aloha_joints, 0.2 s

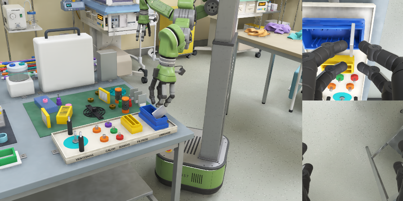R joints 0 -30 82 63 117 152 27, 442 -193 118, 0 0 -100, 1 100 0, 126, tips 18 -74 147, 18 74 147, -18 74 147, -18 -74 147. L joints 97 28 32 51 138 133 -5, 37 765 124, 9 12 -99, -75 66 1, 15, tips 19 16 146, 18 -15 146, -18 -16 147, -18 15 146. Torso joints 696. Base. Camera -262 1825 650, 27 -86 -43, -95 -31 3
[1.697, 0.490, 0.558, 0.890, 2.405, 2.314, -0.094, 0.12, 0.019, 0.016, 0.146, 0.018, -0.015, 0.146, -0.018, -0.016, 0.147, -0.018, 0.015, 0.146, -0.006, -0.528, 1.428, 1.091, 2.036, 2.651, 0.479, 1.00, 0.018, -0.074, 0.147, 0.018, 0.074, 0.147, -0.018, 0.074, 0.147, -0.018, -0.074, 0.147, 0.696, 0.000, 0.000, 0.000]

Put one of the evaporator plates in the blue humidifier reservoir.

[1.747, 0.397, 0.548, 1.019, 2.560, 2.231, -0.057, 0.12, 0.019, 0.016, 0.146, 0.018, -0.015, 0.146, -0.018, -0.016, 0.146, -0.018, 0.016, 0.146, -0.007, -0.528, 1.428, 1.091, 2.036, 2.651, 0.480, 1.00, 0.018, -0.074, 0.147, 0.018, 0.074, 0.147, -0.018, 0.074, 0.147, -0.018, -0.074, 0.147, 0.696, 0.000, 0.000, 0.000]
